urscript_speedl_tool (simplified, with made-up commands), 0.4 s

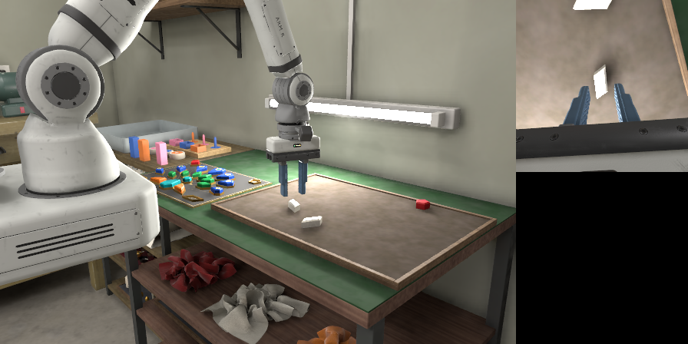R 71 299 915, 0 100 0, -95 0 -30, 32. Base. Camera 355, -1 27 96, 100 3 0

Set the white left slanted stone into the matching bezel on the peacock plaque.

speedl(in_tool([0.003, 0.000, 0.002, 0.00, 0.00, 0.00]), a=5)
rq_move(180)
set_base([0.000, 0.000, 0.000])
